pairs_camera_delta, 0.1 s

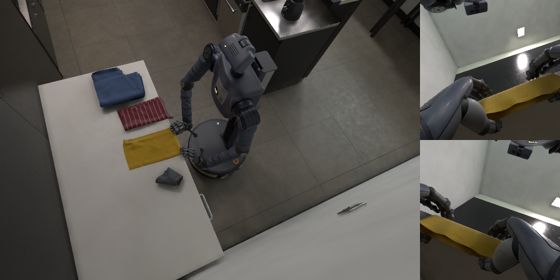R -244 -37 1638, -62 56 -55, 31 -47 -83, 53, tips 16 17 125, 21 83 126, 4 86 125, -12 87 122, -27 87 109. L -189 77 1593, -95 -16 -27, -31 48 82, 59, tips 15 -12 125, 21 -84 125, 4 -88 125, -12 -87 122, -28 -88 109. Base. Camera 2252, 11 -41 -90

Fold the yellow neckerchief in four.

R: position x=+2 y=-2 z=-2 rotation rx=+0.0 ry=+0.0 rz=+0.0 grip=+1 thumb thumb_x=-1 thumb_y=-6 thumb_z=+0 index index_x=+0 index_y=+0 index_z=-1 middle middle_x=+0 middle_y=-4 middle_z=+0 ring ring_x=+0 ring_y=-3 ring_z=+0 little little_x=+0 little_y=-2 little_z=+0 | L: position x=+1 y=-2 z=-2 grip=-1 thumb thumb_x=+0 thumb_y=+2 thumb_z=+0 index index_x=+0 index_y=+1 index_z=+0 middle middle_x=+0 middle_y=+5 middle_z=+0 ring ring_x=+0 ring_y=+4 ring_z=+0 little little_x=+0 little_y=+4 little_z=+0 | base forward=+0 left=+0 turn_left=+0.0
